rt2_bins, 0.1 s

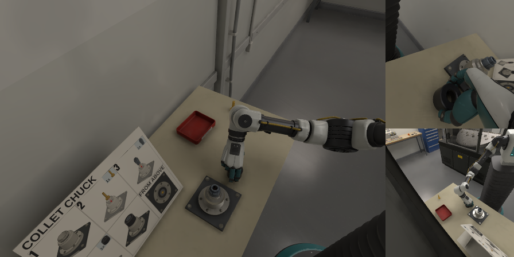R 458 -378 24, 0 0 -100, 26 97 0, 53, tips 15 13 124, 24 80 125, 6 80 126, -10 43 56, -22 42 51. Base. Camera 606 73 815, 1 -65 -76, -100 3 -3

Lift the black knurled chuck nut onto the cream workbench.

0 128 128 128 128 128 127 151 128 123 128 128 130 128 128 130 128 128 128 128 128 128 128 128 128 128
